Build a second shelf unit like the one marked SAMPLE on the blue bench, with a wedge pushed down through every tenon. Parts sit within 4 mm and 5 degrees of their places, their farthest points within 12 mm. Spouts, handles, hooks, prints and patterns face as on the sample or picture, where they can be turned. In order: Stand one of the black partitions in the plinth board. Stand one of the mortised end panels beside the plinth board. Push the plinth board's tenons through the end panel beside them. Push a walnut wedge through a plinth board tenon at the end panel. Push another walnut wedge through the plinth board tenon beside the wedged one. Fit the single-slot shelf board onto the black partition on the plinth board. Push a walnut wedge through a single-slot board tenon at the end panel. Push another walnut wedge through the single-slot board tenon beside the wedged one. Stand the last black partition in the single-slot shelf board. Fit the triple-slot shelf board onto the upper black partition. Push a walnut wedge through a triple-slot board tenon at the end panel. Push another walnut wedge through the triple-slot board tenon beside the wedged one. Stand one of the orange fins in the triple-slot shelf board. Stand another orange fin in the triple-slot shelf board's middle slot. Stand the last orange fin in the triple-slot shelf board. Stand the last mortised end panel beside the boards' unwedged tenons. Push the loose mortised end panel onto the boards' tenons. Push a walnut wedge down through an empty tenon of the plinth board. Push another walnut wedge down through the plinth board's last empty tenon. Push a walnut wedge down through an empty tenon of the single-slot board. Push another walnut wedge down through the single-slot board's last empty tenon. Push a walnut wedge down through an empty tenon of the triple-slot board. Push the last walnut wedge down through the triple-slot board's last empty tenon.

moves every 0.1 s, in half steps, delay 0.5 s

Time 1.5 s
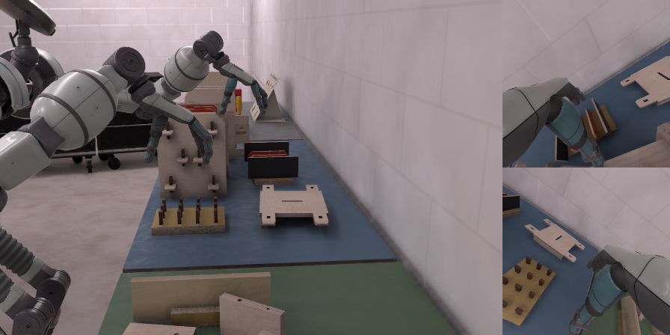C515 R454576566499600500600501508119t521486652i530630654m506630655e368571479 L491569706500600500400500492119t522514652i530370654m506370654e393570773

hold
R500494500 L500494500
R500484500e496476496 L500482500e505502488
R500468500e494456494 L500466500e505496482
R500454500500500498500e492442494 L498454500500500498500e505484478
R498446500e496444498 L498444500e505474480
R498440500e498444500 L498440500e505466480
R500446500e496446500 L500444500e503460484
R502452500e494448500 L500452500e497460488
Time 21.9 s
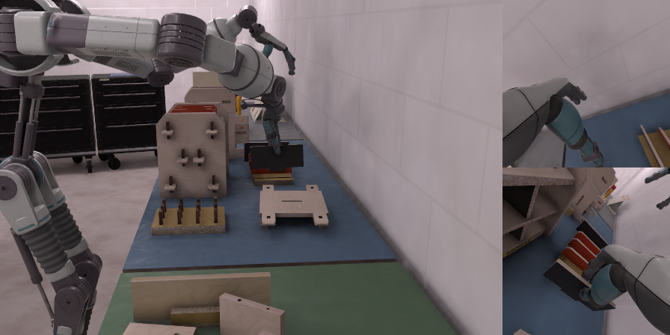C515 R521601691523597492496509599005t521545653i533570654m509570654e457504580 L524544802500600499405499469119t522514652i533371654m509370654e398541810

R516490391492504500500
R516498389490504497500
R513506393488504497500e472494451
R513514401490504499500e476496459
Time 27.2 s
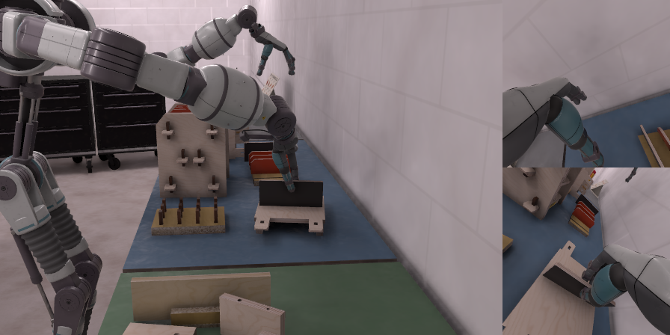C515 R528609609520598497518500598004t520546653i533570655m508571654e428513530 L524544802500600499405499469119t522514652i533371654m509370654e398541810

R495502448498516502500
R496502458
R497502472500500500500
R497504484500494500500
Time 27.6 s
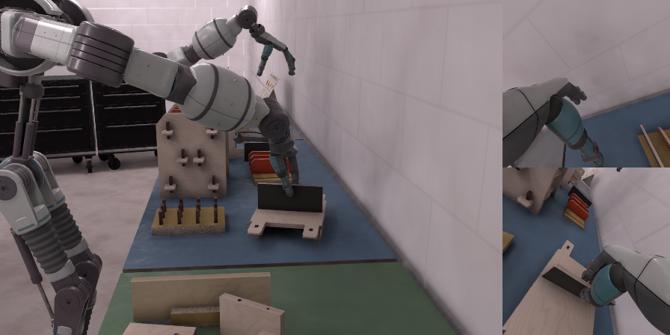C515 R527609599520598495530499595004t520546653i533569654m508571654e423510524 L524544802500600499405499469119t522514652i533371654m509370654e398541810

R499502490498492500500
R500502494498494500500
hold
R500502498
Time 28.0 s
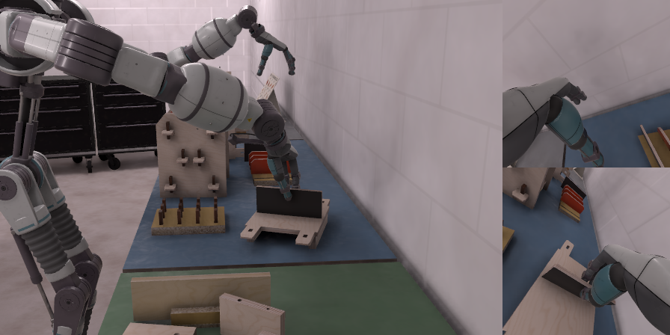C515 R525609591519598492538500592004t520546653i533569654m508571654e419509520 L524544802500600499405499469119t522514652i533371654m509370654e398541810

hold
hold
Rt504520493i499491496m500490496 Le496488508
Le487470521
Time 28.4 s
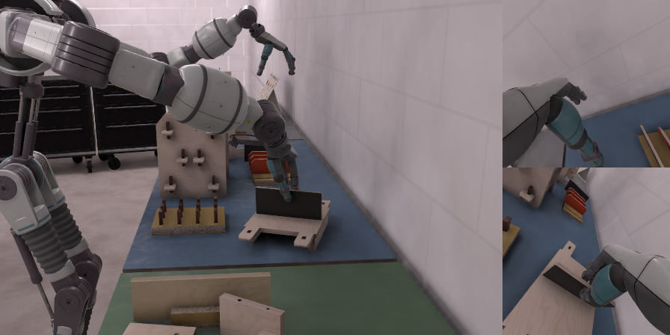C515 R525609589519598493534500594004t520546653i533570655m508571654e418511520 L524544802500600499405499469119t522514652i533371654m509370654e398541810

Le480452531
Le478448533
Le480448531
Le483450527
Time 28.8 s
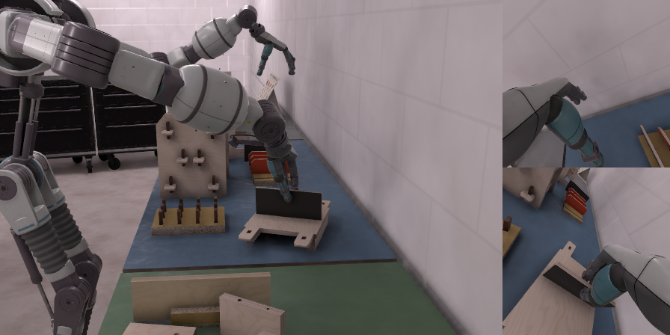C515 R525609589519598493534500594004t520546653i533570654m508571654e418511520 L524544802500600499405499469119t522514652i533371654m509370654e398541810

Le483450525
Le483448521
Le485450519
Le487450515
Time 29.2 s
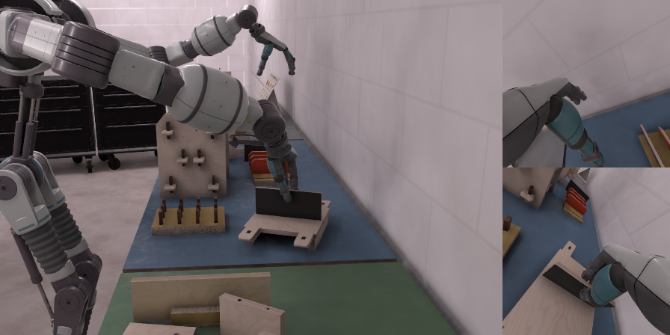C515 R525609588519598493534500594004t521546653i534570654m509570654e418511520 L524544802499600500405499469119t522514652i533371654m509370654e395533815

Le489454513
R500502500 Le491454512
L500502500e489454511
Le492454510
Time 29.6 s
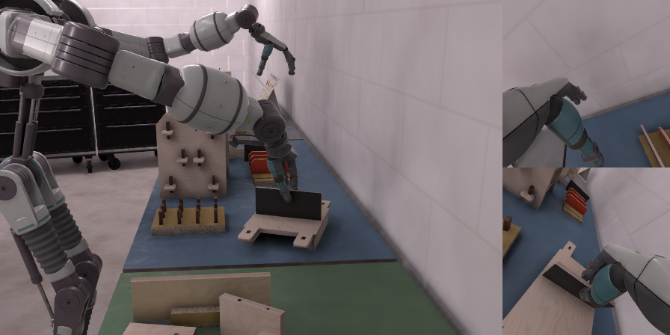C515 R525609589519598493534500594004t521546653i534570654m509570654e418511520 L524544802499600500405499469119t522514652i533371654m509370654e392522820

Le492454508
Le494458506
Le494458504
Le494458504
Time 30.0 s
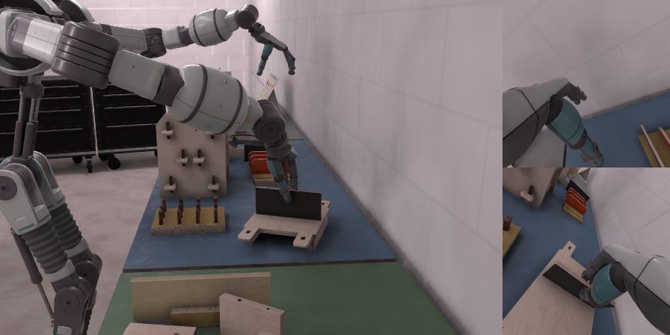C515 R525609589519598493534500594004t521546653i534570654m509570654e418511520 L524544802499600500405499469119t522514652i533371654m509370654e389513823

Le496456502
L500502500e496458502
Le496456500
Le498458498
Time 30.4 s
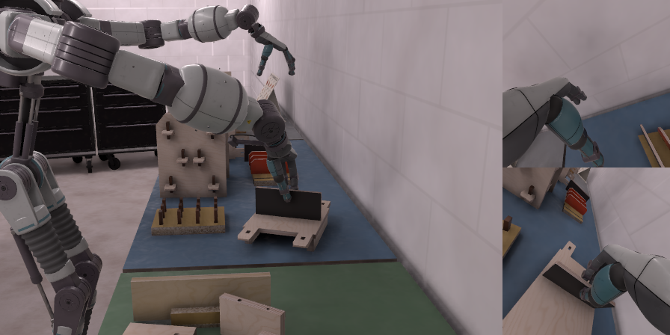C515 R525609589519598493534500594004t521546653i534570654m509570654e418511520 L524544802500600499405500469119t522514652i533371654m509370654e388503824

Le496458498
Le498456496
Le502456494
hold
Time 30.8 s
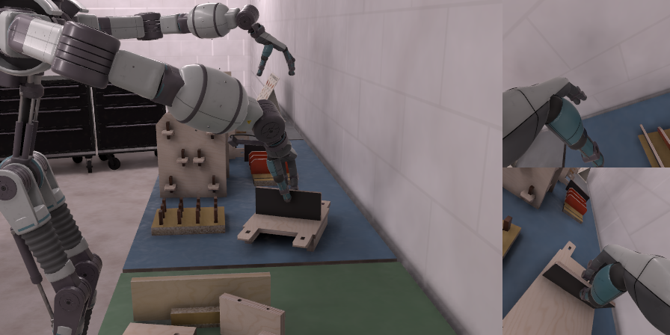C515 R525609589519598493534500594004t521546653i534570654m509570654e418511520 L524544802500600500405500469119t522514652i533371654m509370654e387495825

hold
hold
hold
L488496503502508498500t500498501i500505501m500502500
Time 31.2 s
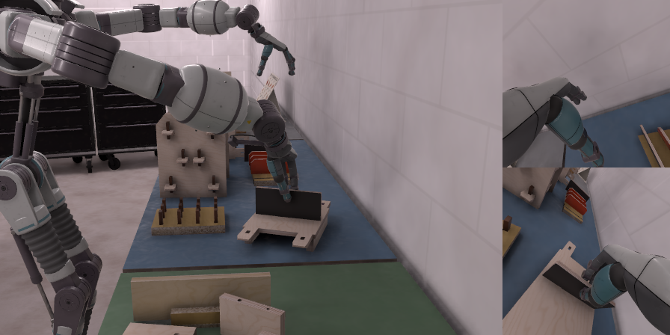C515 R525609589519598493534500594004t521546653i534570654m509570654e418511520 L524544802500600500405499469119t522514652i533371654m509370654e387486824

L474490507504518496500t500495501i500508501m500506500e465498516
L457484514508526494500t500492501i500510500m500509500
L445484515508532494500t500490501i500510500m500510500
L439486519510536495500t500489501i500510500m500510500
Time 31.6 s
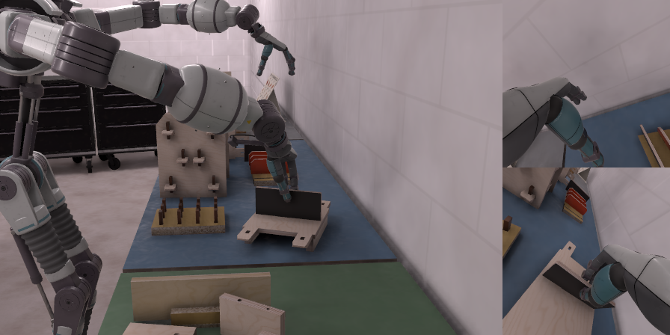C515 R525609589519598493534500594004t521546653i534570654m509570654e418511520 L524544802500600499405500469119t522514652i533371654m509370654e387483824

L437488521510538493500i501510500m500511500
L435490521510538493500i501511500m500511500
L433492521508538494500t499498498i500511500m500511500
L431494521508538494500t500495499i500511500m500511500
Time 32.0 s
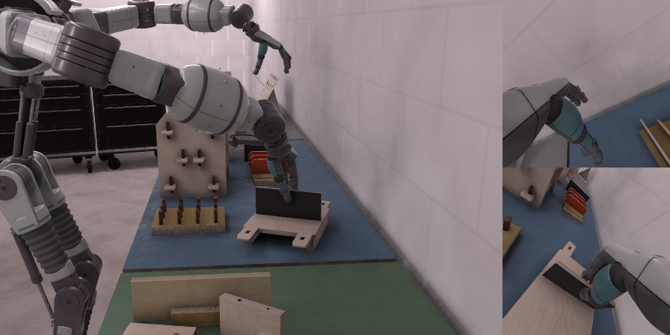C515 R525609589519598493534500594004t521546653i534570654m509570654e418510520 L518541804503600504402503482109t522508653i533381655m509377654e380483826

L429498520508538494500t500491499i500511500m500511500
L425500522510536495500t500490500i500511500m500511500
L423502524510536495500t500489500i500505500m500511500
L423504524508538494500t500489500i500504500m500505500
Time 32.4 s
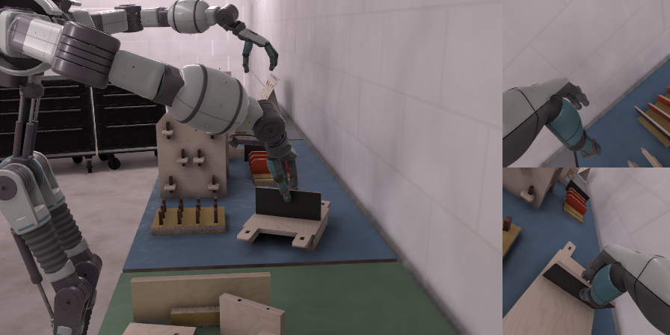C515 R525609589519598493534500594004t521546653i534570654m509570654e418511520 L503539809511599510401509512083t522498654i534396655m509393654e361489834

L421508526508538494500t500489500m500504500
L421510526508538494500t500501500i500501500m500501500
L423512526510538495500t500494499i499505499m500506499
L427514524510538497500t500499500i500501500m500501500
